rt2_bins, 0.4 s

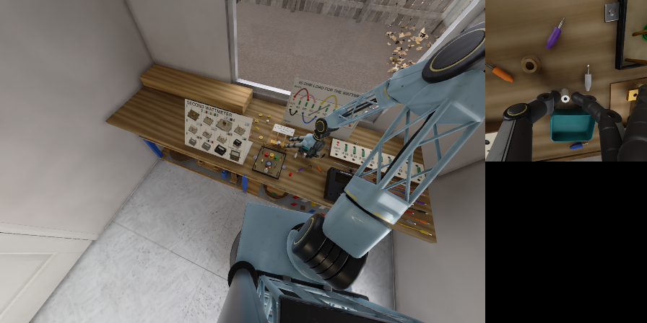R 621 -66 795, 2 5 -100, 39 92 6, 19, tips 0 -22 176, 30 125 157, 0 20 178, -30 125 157. Base. Camera 5 216 1663, 48 10 -87, 20 -98 0

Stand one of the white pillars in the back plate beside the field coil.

0 128 128 128 128 128 128 255 128 132 128 128 128 128 128 124 128 128 128 128 128 128 128
